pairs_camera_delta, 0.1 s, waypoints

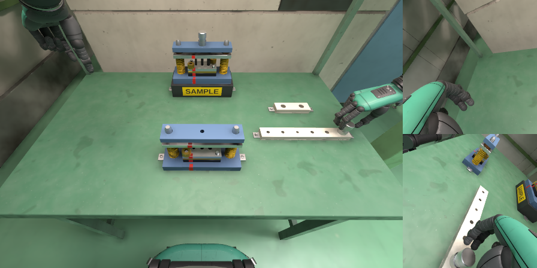R 477 -31 541, 1 62 79, -100 -1 1, 40, tips 15 20 125, 23 74 125, 6 74 125, -10 40 66, -22 39 59. L -284 -175 399, -1 63 78, 71 55 -44, 62, tips 15 -8 124, 23 -85 125, 6 -86 126, -10 -40 66, -21 -39 60. Base. Head 0 44. Camera 465, 0 -62 -78

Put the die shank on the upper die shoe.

R: position x=+1 y=+0 z=+0 grip=-7 thumb thumb_x=+0 thumb_y=+7 thumb_z=+0 index index_x=+0 index_y=-4 index_z=+0 middle middle_x=+0 middle_y=-5 middle_z=+0 ring ring_x=+0 ring_y=+0 ring_z=+0 little little_x=+0 little_y=+0 little_z=+0 | L: position x=+0 y=+0 z=+0 rotation rx=+0.1 ry=-0.5 rz=-0.2 grip=+1 thumb thumb_x=+0 thumb_y=+1 thumb_z=+1 index index_x=+0 index_y=+0 index_z=+0 middle middle_x=+0 middle_y=+0 middle_z=+0 ring ring_x=+0 ring_y=+0 ring_z=+0 little little_x=+0 little_y=+0 little_z=+0 | base forward=+0 left=+0 turn_left=+0.0 | head pan=-0.3 tilt=+0.0
